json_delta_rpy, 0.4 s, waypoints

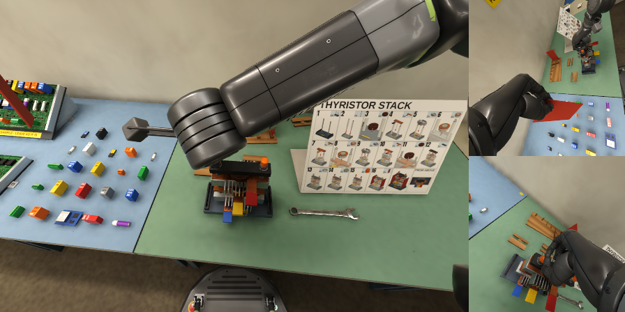R 360 41 225, 1 1 -100, 100 -7 1, 0, tips 17 40 105, 20 50 106, 6 44 68, -10 41 61, -21 40 55. L 405 406 456, 0 0 -100, -50 87 -1, 0, tips 15 -39 124, 20 -52 126, 4 -51 124, -13 -47 122, -27 -49 109. Base. Head 0 48. Camera 102 3 563, 62 0 -79, 0 -100 0

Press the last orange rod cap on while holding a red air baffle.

{"right": {"position": {"x": -4.4, "y": -1.1, "z": -14.6}, "rotation": {"roll": -0.4, "pitch": 0.7, "yaw": 0.1}, "grip": 0.01, "thumb": {"thumb_x": 3.0, "thumb_y": 15.7, "thumb_z": -8.5}, "index": {"index_x": 3.1, "index_y": -14.9, "index_z": -8.5}, "middle": {"middle_x": 0.1, "middle_y": 1.1, "middle_z": -5.2}, "ring": {"ring_x": -1.0, "ring_y": 1.7, "ring_z": -4.8}, "little": {"little_x": -0.3, "little_y": 1.1, "little_z": -4.3}}, "left": {"position": {"x": -0.1, "y": -0.2, "z": 0.5}, "rotation": {"roll": 0.1, "pitch": 0.0, "yaw": 0.0}, "thumb": {"thumb_x": -1.9, "thumb_y": -21.1, "thumb_z": -9.1}, "index": {"index_x": -0.4, "index_y": 17.9, "index_z": -8.3}, "middle": {"middle_x": 0.4, "middle_y": 4.0, "middle_z": -2.1}, "ring": {"ring_x": 0.9, "ring_y": 3.9, "ring_z": -1.9}, "little": {"little_x": 0.3, "little_y": -0.7, "little_z": 0.0}}, "head": {"pan": 0.1, "tilt": 0.0}}
